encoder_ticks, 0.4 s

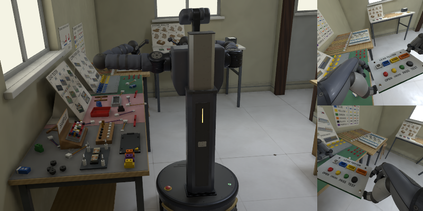R joints 90 15 -80 101 -119 69 -95, 514 127 156, -10 41 -91, 97 23 -1, 30, tips 15 16 125, 15 78 125, 6 43 75, -10 40 66, -22 39 60. L joints 118 86 -107 127 -101 58 -115, 476 296 155, 8 -41 -91, -98 -21 0, 29, tips 15 -16 124, 15 -78 125, 6 -44 74, -10 -40 66, -22 -39 60. Torso joints 532. Base. Camera -1697 299 659, 94 -4 -35, -6 -100 -4
3070,2222,1140,3202,695,2833,965,30,15,16,125,15,78,125,6,43,75,-10,40,66,-22,39,60,3392,3032,826,3492,900,2706,744,29,15,-16,124,15,-78,125,6,-44,74,-10,-40,66,-22,-39,60,532,0,0,2048

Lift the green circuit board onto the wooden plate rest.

3070,2220,1141,3203,696,2831,965,30,18,16,124,16,79,126,6,43,74,-10,40,65,-21,38,60,3392,3030,826,3493,901,2705,744,30,17,-16,124,16,-78,125,6,-44,75,-10,-40,67,-21,-39,60,533,4,0,2048
